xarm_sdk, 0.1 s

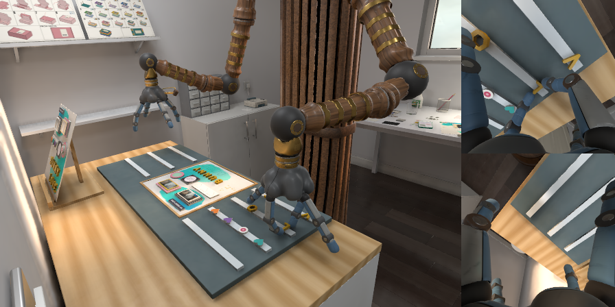R 522 -429 156, 0 -1 -100, 100 0 0, 195, tips 0 -110 179, 146 0 158, 0 109 178, -146 0 158. L 554 428 37, 0 0 -100, -100 0 0, 28, tips 0 24 178, 145 0 159, 0 -24 178, -144 0 159. Base. Camera 1046 874 505, -55 -75 -36, -79 60 -6
right.set_servo_cartesian([522.4, -429.3, 156.1, 179.9, 0.3, 90.2])
right.set_gripper_position(850)
right.move_thumb(0.0, -109.8, 179.3)
right.move_index(145.9, -0.2, 157.8)
right.move_middle(-0.3, 109.5, 178.3)
right.move_ring(-145.6, 0.0, 157.6)
left.set_servo_cartesian([553.8, 428.3, 36.5, 179.7, -0.2, -89.8])
left.set_gripper_position(121)
left.move_thumb(0.0, 23.8, 178.0)
left.move_index(144.6, 0.0, 158.9)
left.move_middle(0.2, -23.7, 178.0)
left.move_ring(-144.1, 0.1, 159.3)
base.move(0.0, 0.0, 0.0)

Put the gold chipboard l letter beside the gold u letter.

right.set_servo_cartesian([522.3, -429.2, 156.2, 179.9, 0.3, 90.2])
right.move_thumb(0.0, -109.7, 179.3)
right.move_index(145.1, -0.2, 158.2)
right.move_ring(-145.7, 0.0, 157.5)
left.set_servo_cartesian([553.7, 428.4, 36.6, 179.7, -0.2, -89.8])
left.set_gripper_position(53)
left.move_thumb(0.0, 20.3, 178.1)
left.move_index(141.6, 0.0, 161.4)
left.move_middle(0.2, -20.0, 177.2)
left.move_ring(-140.9, 0.1, 161.5)
base.move(0.0, 0.1, 0.0)
